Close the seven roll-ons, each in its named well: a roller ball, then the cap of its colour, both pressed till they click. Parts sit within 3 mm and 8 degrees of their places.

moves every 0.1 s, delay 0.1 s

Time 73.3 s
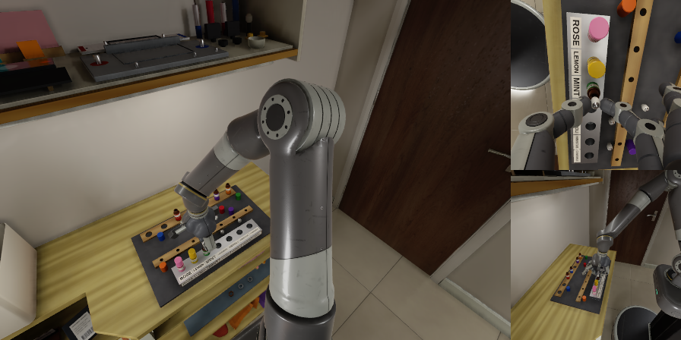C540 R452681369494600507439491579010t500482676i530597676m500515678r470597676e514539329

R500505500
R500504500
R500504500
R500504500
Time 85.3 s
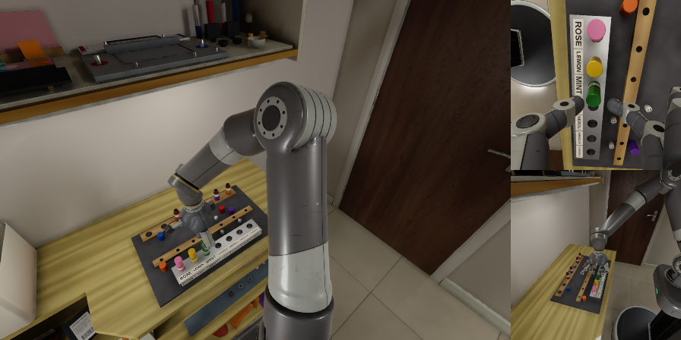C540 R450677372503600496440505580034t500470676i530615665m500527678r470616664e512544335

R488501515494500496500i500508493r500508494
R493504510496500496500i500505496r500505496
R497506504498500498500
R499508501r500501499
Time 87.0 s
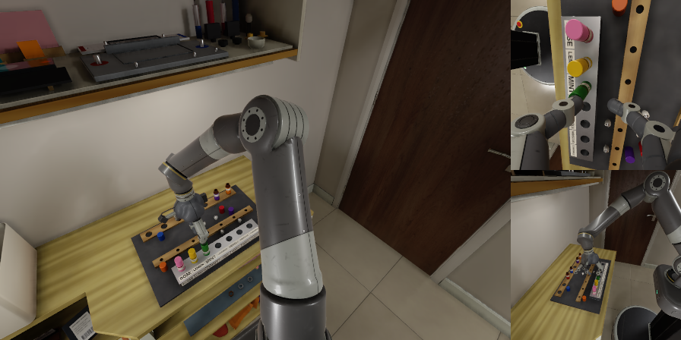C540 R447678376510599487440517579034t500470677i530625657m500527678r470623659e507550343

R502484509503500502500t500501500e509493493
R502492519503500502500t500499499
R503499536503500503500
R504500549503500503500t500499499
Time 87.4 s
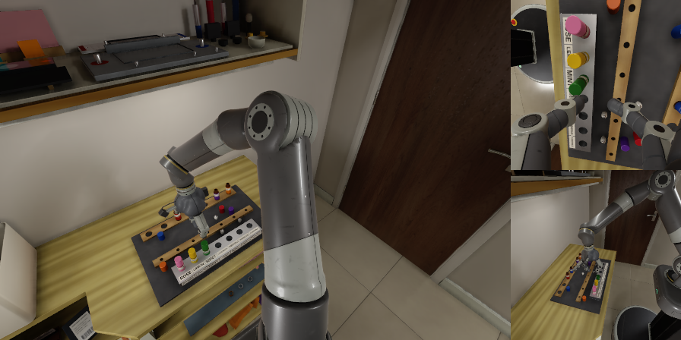C540 R447674382507599490440512579034t500471677i530625657m500527678r470623659e509550343

R506500557504500503500
R505501560505500503500
R505502561505500504500
R505504560505499504500e504525522
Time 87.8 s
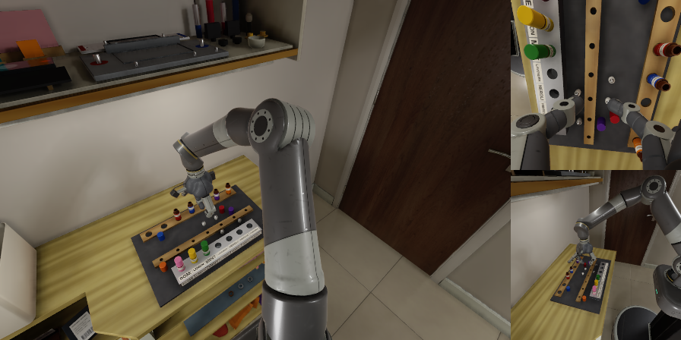C540 R449674408503600496439505579034t500470676i530625657m500527678r470623659e510559351

R506508560505500503500e502529522
R505511559506500503500
R504513551505500503500
R504513540504500503500
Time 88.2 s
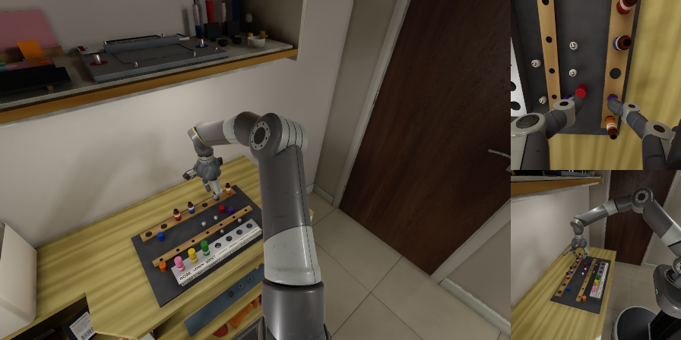C540 R452677433498600502439497579034t500470676i530625657m500527678r470623659e509573361

R502510524
R500506510
R499502502
hold
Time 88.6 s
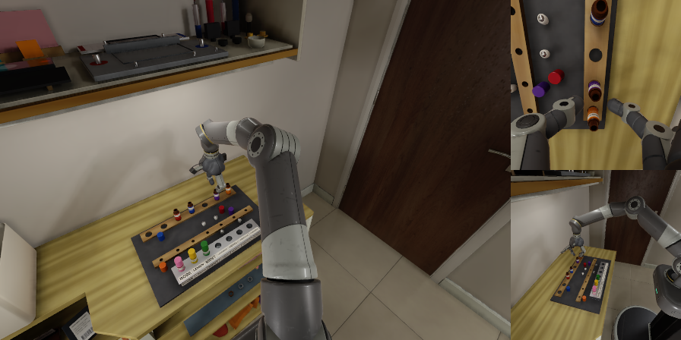C540 R453681443496600504439494579034t500470676i530625657m500527678r470623659e509578364

R500500500501500500500
hold
hold
R499508500
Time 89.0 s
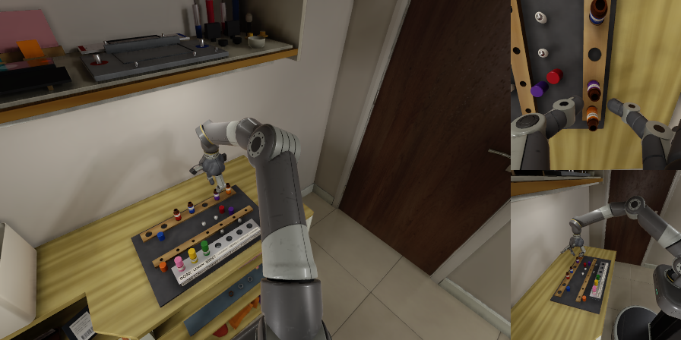C540 R453681443496600505439493579034t500470676i530625657m500527678r470623659e509577363

R499517500
R499523500
R500522500
R501517500
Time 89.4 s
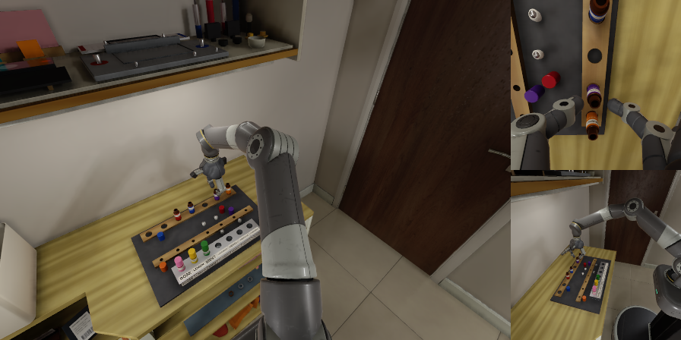C540 R452689443496600505439494579034t500470676i530625657m500527678r470623659e508581365

R500511500
R500505500
hold
hold
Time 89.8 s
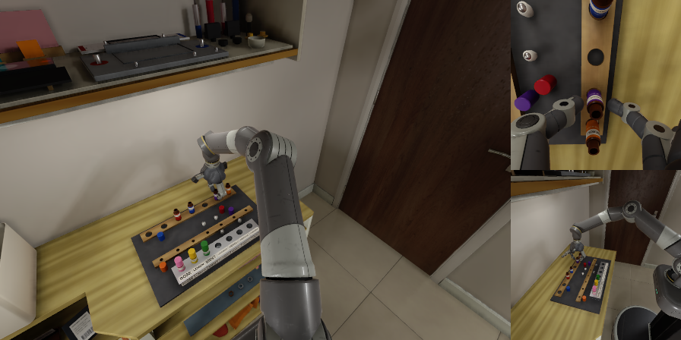C540 R452693443496600505439493579034t500470676i530625657m500527678r470623659e508583366

Rt500505500m500496500r500502498
Rt500506500m500495500
Rt500506500m500495500
Rt500506500m500495500
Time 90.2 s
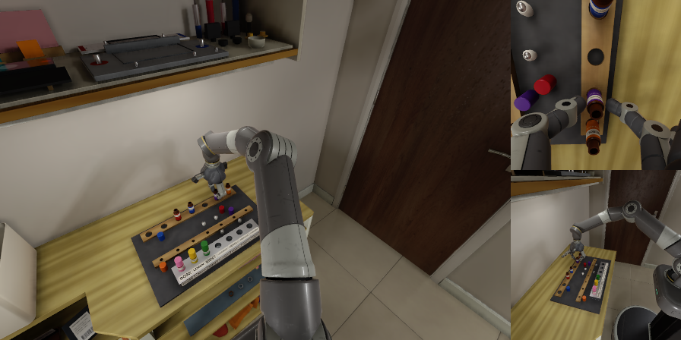C540 R452693443496600505439493579025t500475676i530625657m500523678r470622660e508583366

Rt500506500m500495500
Rt500503500m500495500
Rt500503498m500495498
Rt500507497i500496503m500489496r500499501
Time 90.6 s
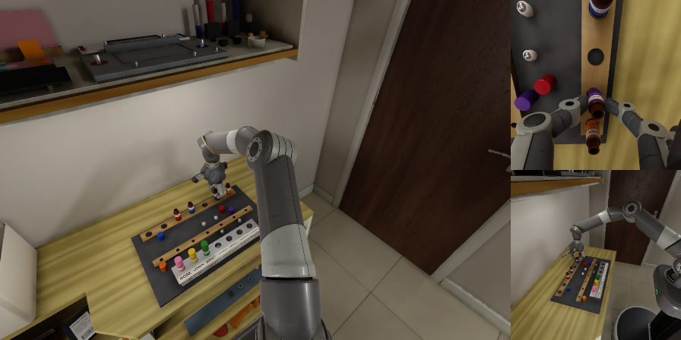C540 R452693443496600505439493579020t500478677i530625657m500521679r470622660e508583366

Rt500510496i500493506m500485494r500495504
R500494500i500493506r500492506
R500486500t500510496i500492506m500485494r500491506
R500475500i500492506r500492506e505489495
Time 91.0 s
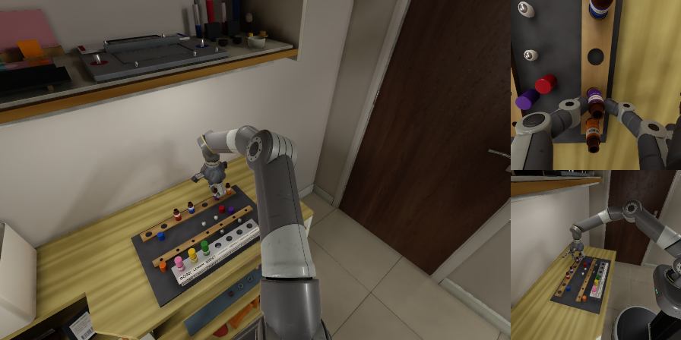C540 R452689443496600505439493579018t500479676i530615665m500520678r470612667e508581365

R500469498i500492506r500492505
R502475491t500510497i500492505r500492505
R502485481i500492505r500495503
R505494465r500495503
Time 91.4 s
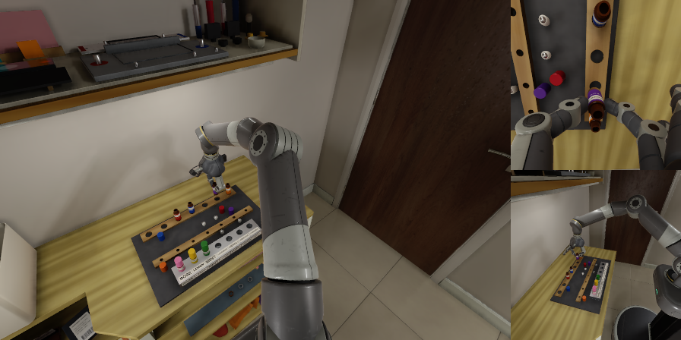C540 R453680439496600506439493579018t500479676i530606671m500520678r470604672e511574361

R508498451i500494503r500495502
R509499442
R509499440i500495502r500497501e516467474
R509500439i500495502r500495502e514470473
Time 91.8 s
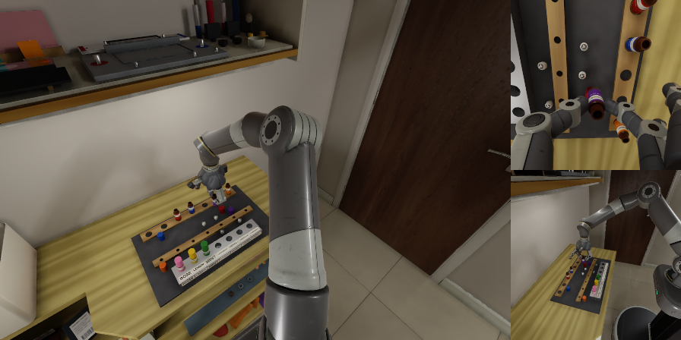C540 R456680415496600506439492579018t500479676i530600674m500520678r470599674e518558350

R509500440i500495502e510472472
R509500439
R508500441
R508503449
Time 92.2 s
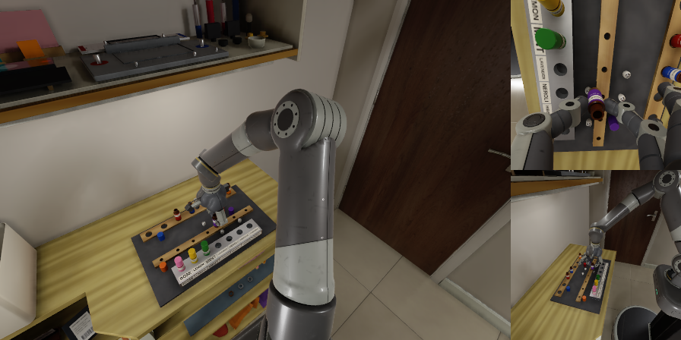C540 R460680389496600506439492579018t500479676i530595676m500520678r470595676e520545337

R506505461
R503506477
R501505490
hold
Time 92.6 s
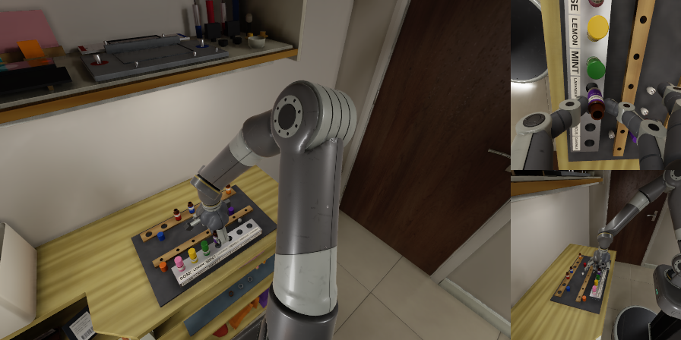C540 R462682377496600506439493579018t500479676i530595676m500520678r470595676e519541332

R500500500499500500500
hold
R500500500
R500501500
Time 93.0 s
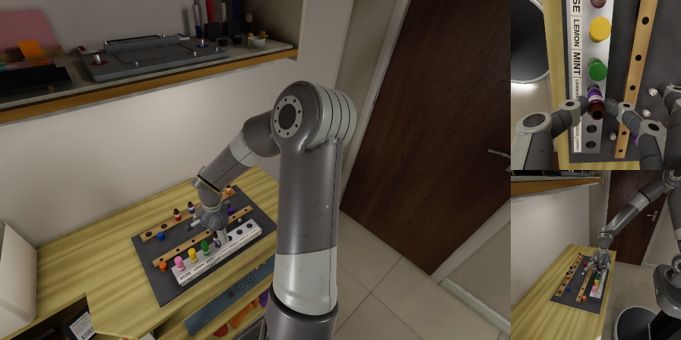C540 R462682377496600505439493579018t500479676i530595676m500520678r470595676e519541332

R500504500
R501508499500500501500
R501509499
R500508500
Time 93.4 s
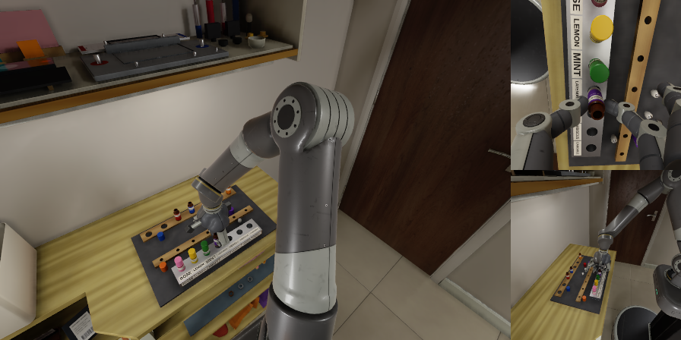C540 R462685376495600505439493579018t500479676i530595676m500520678r470595676e519543334

R500511500
R500514501501500500500
R500512500
R500509500
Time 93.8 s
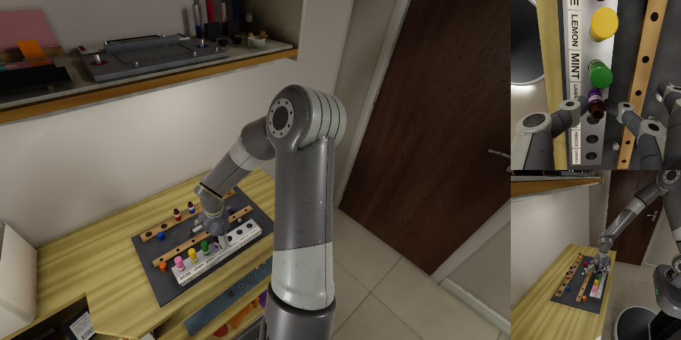C540 R462690377495600506439493579018t500479676i530595676m500520678r470595676e517545337

hold
R500501500
hold
hold
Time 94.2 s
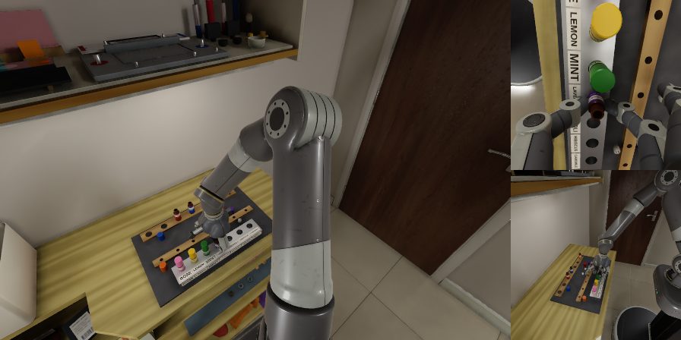C540 R462691377495600506439492579018t500479676i530595676m500520678r470595676e517545337

R500500500t500507497m500489496
R500501500t500502499m500496499
R500500500t500499500m500501500e504502502
R500498500t500498500m500502500e504501500
R501492500t500497500m500503500
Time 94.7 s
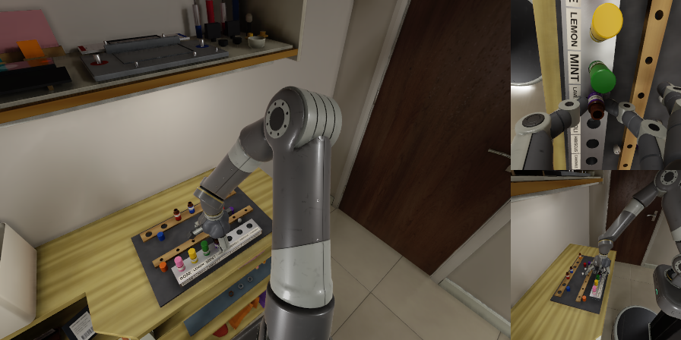C540 R462691377495600506439492579022t500477676i530595676m500522678r470595676e518546338

R500485500t500496500m500504500
R500475500t500495500i500514493m500505500r500514493
R499469501500501500500i500520489m500503500r500520489
R495472507499506500500i500519488r500520488
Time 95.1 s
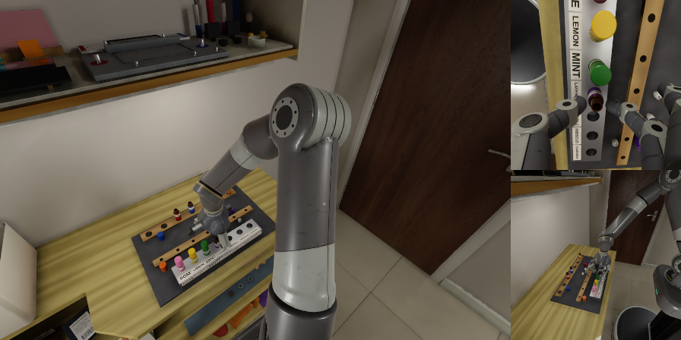C540 R462683377495600506440492579030t500473676i530603672m500526678r470603673e520541331

R489482516499512500500i500515489r500515489
R480496530499522500500t500499500i500511491r500510492
R472508542499531499500r500507494e475521531
R468518547499535499500i500504497e469530538
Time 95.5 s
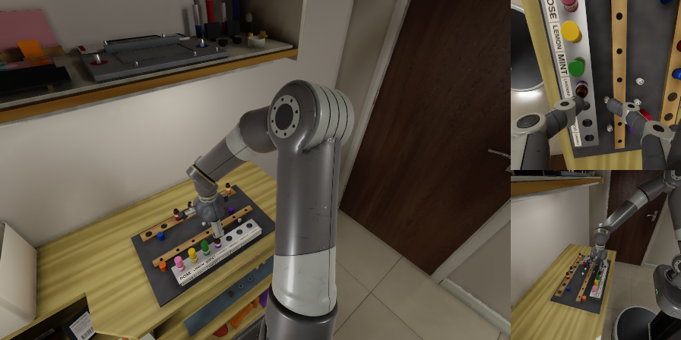C540 R456677386496600506462493592032t500471676i530622659m500527678r470621660e513545337

R469525546500535499500e466534536
R476527536501527500500r500501499
R484526524501518500500r500501499
R492520512501509500500
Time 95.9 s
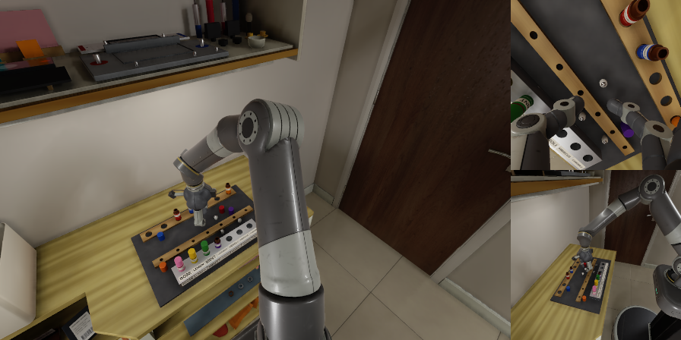C540 R444687404500600505506495600033t500471676i530625657m500527678r470624657e502558350

R497513503
R500506500
hold
hold
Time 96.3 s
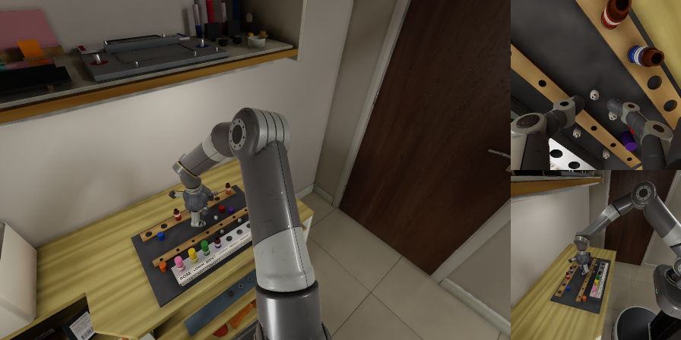C540 R443692406501600505511495599033t500471676i530625657m500527678r470625657e500561352

hold
R500504499t500502499m500497499
R500510500t500505499i500498501m500492498r500497503
R500514500t500502500i500500499m500498500r500500501
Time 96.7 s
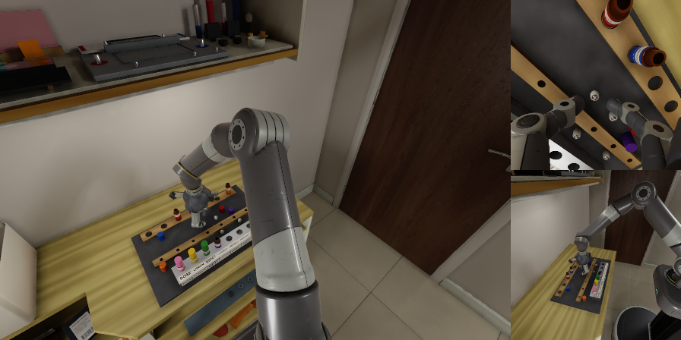C540 R443694406501600506511494599028t500472675i530624658m500524677r470624657e499562352

R501514500t500505499i500499501m500494499r500497503
R501510500t500501500i500502499m500500501r500501499
R500507500t500504499i500498502m500494498r500499500
Rt500500501i500500499m500503501r500502498
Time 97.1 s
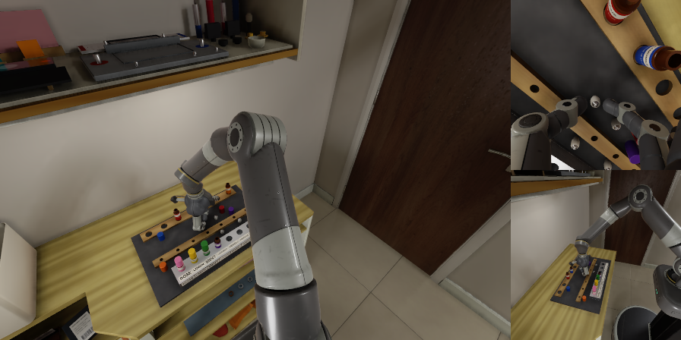C540 R443699406501600506511494599021t500475675i530623658m500520677r470622659e498564354

Ri500502498m500503501r500504496
Rr500503497
Rt500499500r500505496
Rt500504500i500503497m500496500r500504497
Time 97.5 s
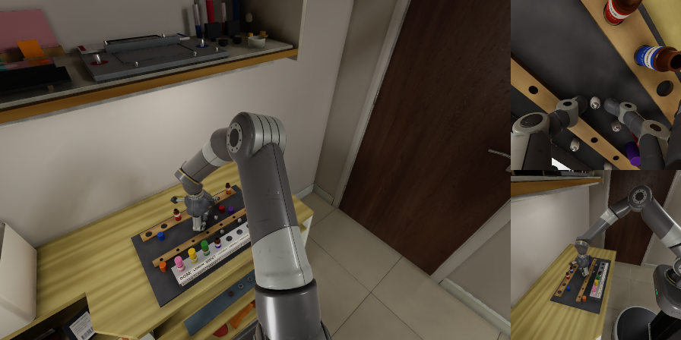C540 R443699406501600506511494599024t500475676i530622659m500523678r470621661e498564354

Rt500505500m500495500
Rt500505500m500495500
Rt500505500m500495500
Rt500505500m500495500
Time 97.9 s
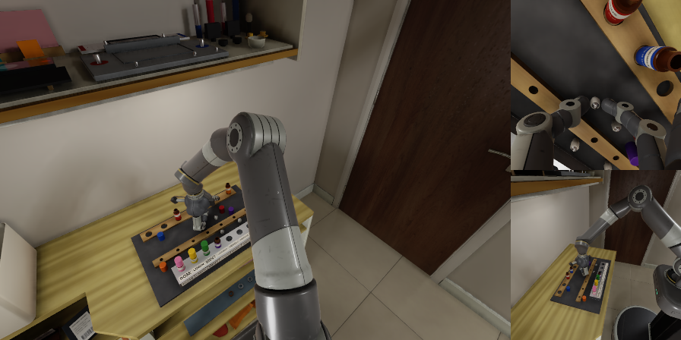C540 R443699406501600506511494599014t500480676i530621660m500517678r470624657e498564354

Rt500505500m500495500
Rt500502499i500503497m500496498r500499501
Rt500504498i500499500m500491496r500494505
R500500500t500505497i500495504r500493506
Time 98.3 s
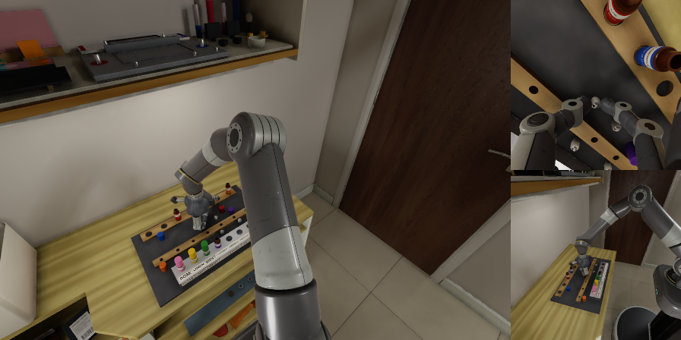C540 R443699406501600506511494599011t500482676i530619662m500516678r470623659e498564354

R500494500t500507498i500493505m500490497r500492506
R501485499i500495504m500491497r500492506
R505473493t500506498i500497502r500492506
R512464484500499500500r500492505
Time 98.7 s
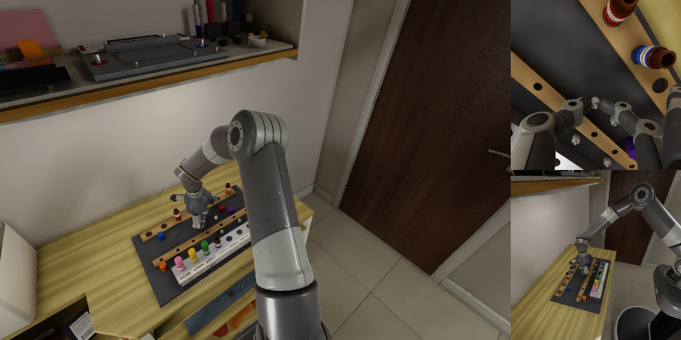C540 R444693404501600506511494599010t500482676i530609669m500516678r470613666e500560350

R521459470500498500500i500499500m500490496r500492505e523463468
R528461457500497500500i500497502r500492505e527459460
R532472452499497500500i500495503r500492505
R531485454499497500500i500495503r500492504
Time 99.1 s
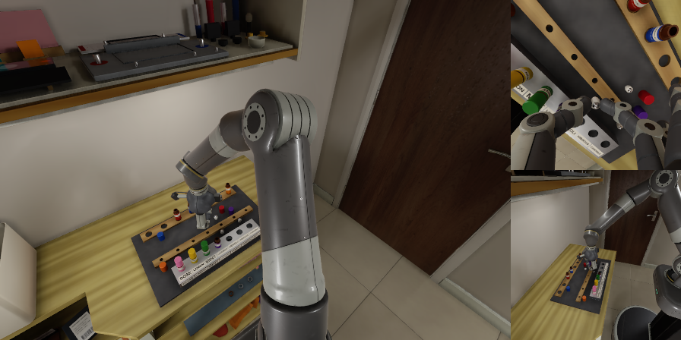C540 R455677388500600507507493600010t500482676i530606671m500515678r470603673e510543334

R524499465498498499500
R515506478498499499500
R506507490i500498501r500496501
R502503497
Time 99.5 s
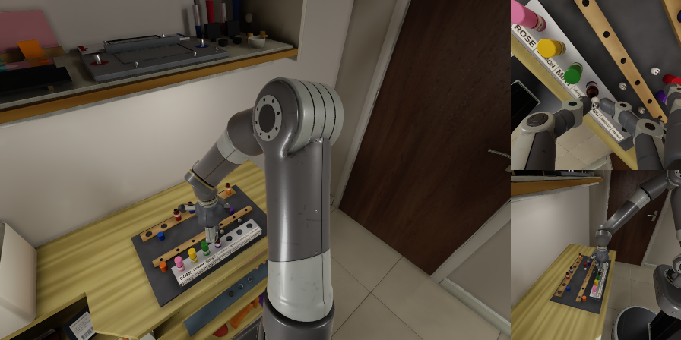C540 R462678377500600506505494600010t500482676i530603673m500515678r470596675e512538326

hold
R500500500500500500500i500498501
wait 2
R500503500501500500500i500498501
R500506500503500500500
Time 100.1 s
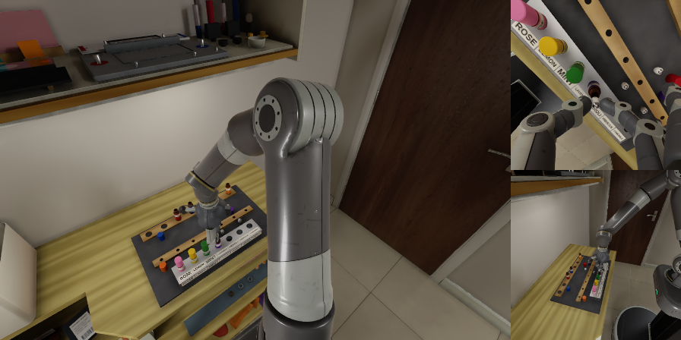C540 R462678377500600506505494600010t500482676i530601674m500515678r470594676e512538326

R499507499
R499506499
R500505500
R501505500
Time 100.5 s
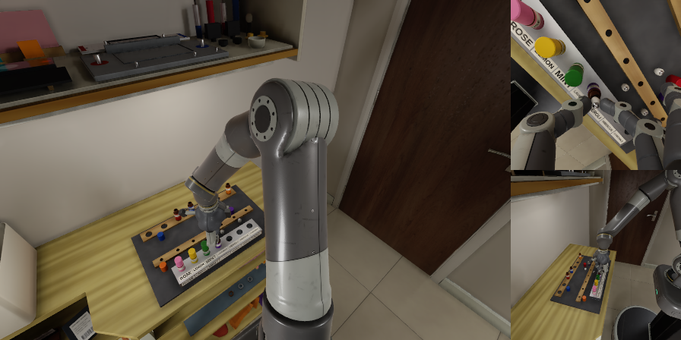C540 R462681377500600508505492600010t500482676i530599675m500515678r470594676e511538327

R500504500
R500503500
R500502500
hold
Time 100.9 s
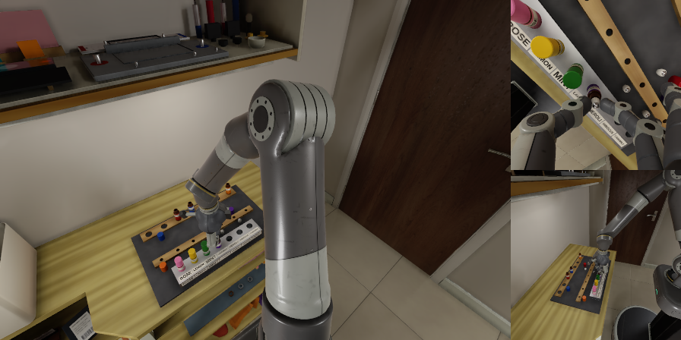C540 R462683377501600508505492600010t500482676i530599675m500515678r470594676e510539328

hold
Rt500504498i500499500m500493497
R500501501t500502499m500498499
R500500500t500499500i500501500m500501500
R500498500t500498500m500502500
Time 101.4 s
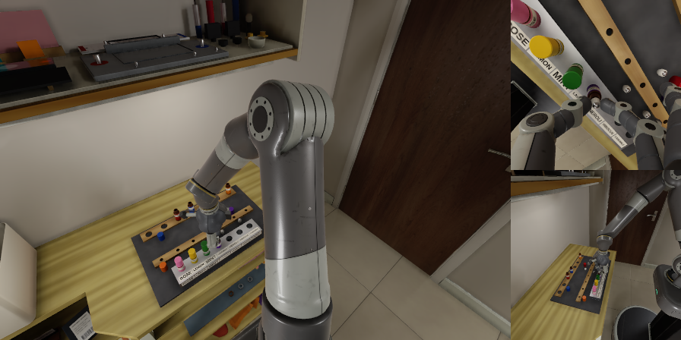C540 R462683377500600508505492600012t500482676i530599675m500517678r470594676e510539328

R500495500499500500500t500496500m500503500
R500493501497500500500t500495500m500504500
R501491503494500500500t500494500i500511493m500506500r500514493
R501490506491500501500i500513492r500517491
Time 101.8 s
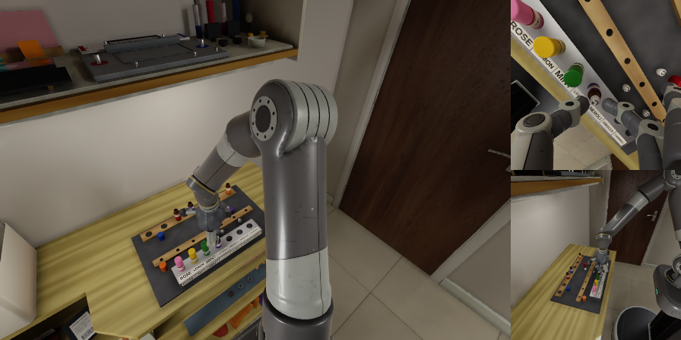C540 R462680377500600504505496600021t500477676i530602674m500521678r470597675e512539329

R500492512489500501500i500513491r500521488
R500496517489500501500i500512491m500501500r500514491
R501501516491500500500i500510492r500512491e509518523
R501504511494500500500i500509492r500508493
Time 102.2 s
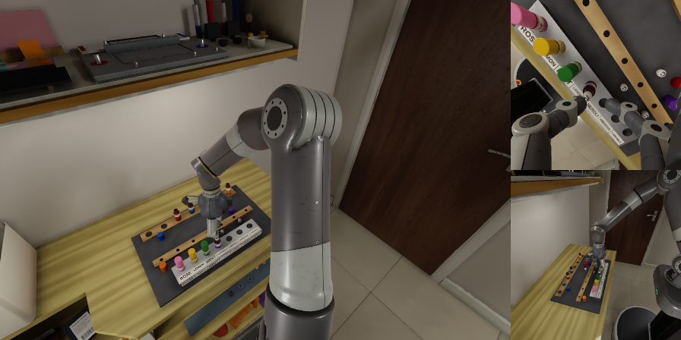C540 R462678383499599488505512599026t500474676i530619662m500524678r470619662e517545337

R500507505497500500500i500506495
R500509502
R500511500
R500514500r500501499
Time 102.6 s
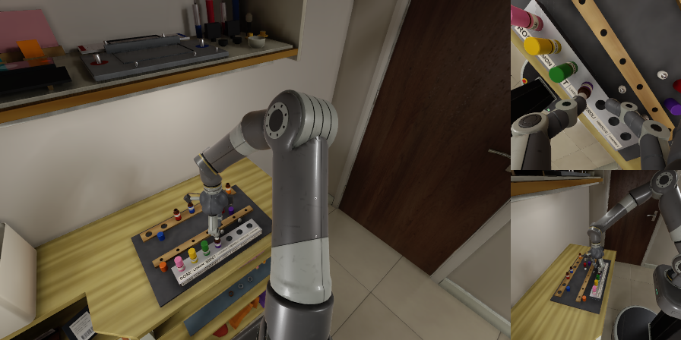C540 R462680385499599485504515599026t500474675i530625657m500524678r470624657e517549342

R500516500
R501518501
Rt500500502
R501517501
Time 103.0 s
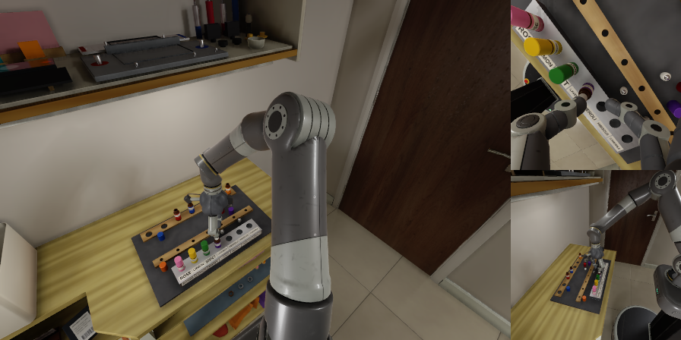C540 R462681385499599483504517598026t500474674i530625657m500524678r470625657e516550344

Rt500500503
Rt500500504
R501516500t500495504m500504500
R501510500t500494504
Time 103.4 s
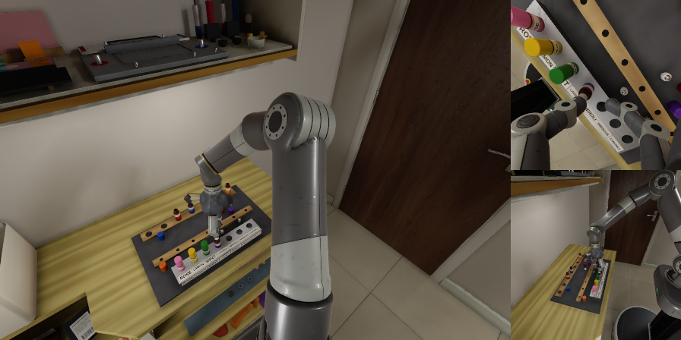C540 R462681385499599483504517598028t500474675i530625657m500525678r470625657e516550344

R501503500t500494504
R501492500t500494503
R501481501
R502482508504504500500t500498500
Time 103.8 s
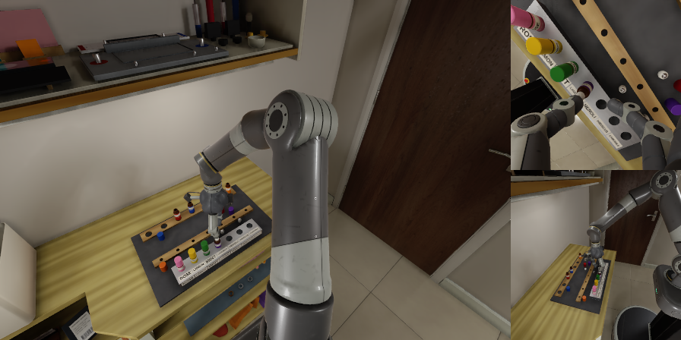C540 R462677384499599485504515599036t500468678i530625657m500528678r470625657e517547339

R504491518504510500500t500501499
R508504534506518499500t500502498e500505508
R511513548508526498500t500502498
R512519555509530497500
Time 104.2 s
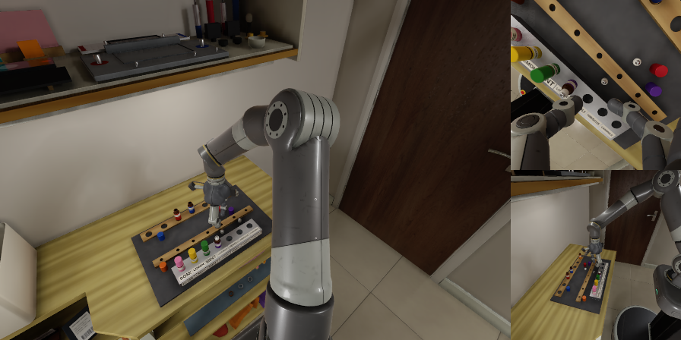C540 R466678399498600494530507595035t500469676i530625657m500528678r470625657e516549341

R512523556509530496500
R510524549507525496500
R508523538506520497500
R505517522504512498500
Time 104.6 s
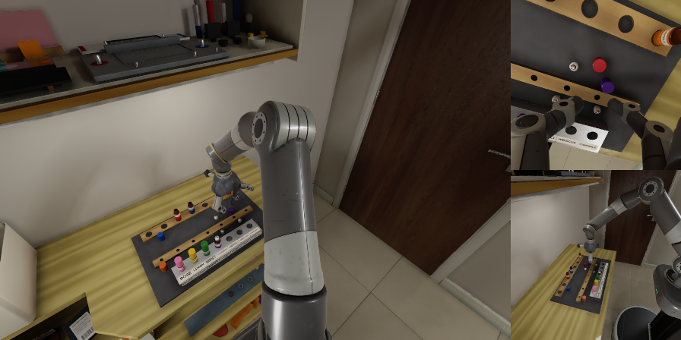C540 R471688420503600503564496576035t500470676i530625657m500528678r470625657e509558351

R502510509503505499500
R500504503502501499500
R500502500
hold
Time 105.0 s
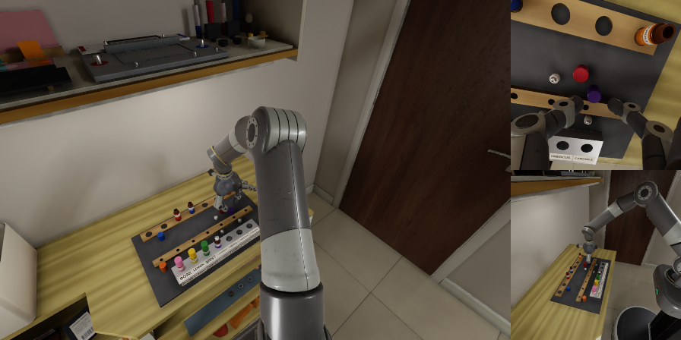C540 R471690422505600505567493574035t500470676i530625657m500528678r470625657e508560352

hold
R500505499
R500511499
R500515500
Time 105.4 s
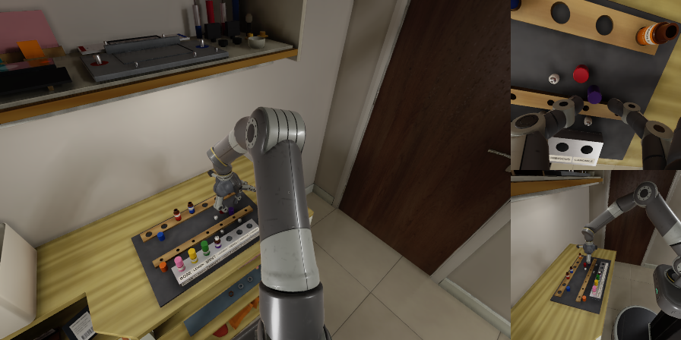C540 R471693422505600505567493574035t500470676i530625657m500528678r470625657e507561353

R500515500e502509507
R500512500
R500508500
hold
